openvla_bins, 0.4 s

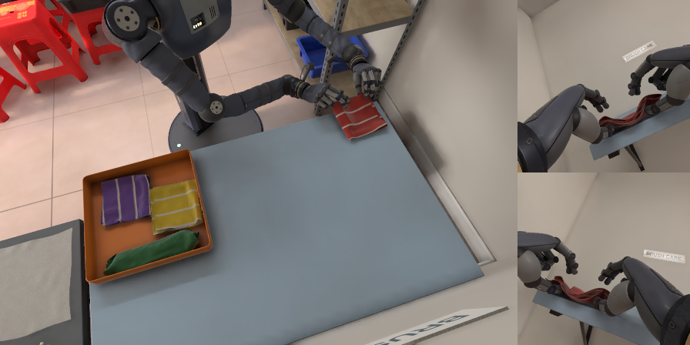R 282 -227 1012, 80 59 3, 9 -7 -99, 33, tips 15 23 124, 24 71 125, 6 71 125, -10 40 66, -21 39 59. L 362 -260 1025, 4 100 -6, -9 7 99, 33, tips 15 -23 124, 24 -71 125, 6 -71 125, -10 -40 66, -22 -39 60. Base. Camera 847, -3 -45 -89

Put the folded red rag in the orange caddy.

128 128 128 128 128 128 66 128 131 128 128 125 129 128 125 128 128 128 128 128 128 128 128 128 128 128 128 128 69 128 125 128 128 132 128 128 131 128 128 128 128 128 128 128 128 128 128
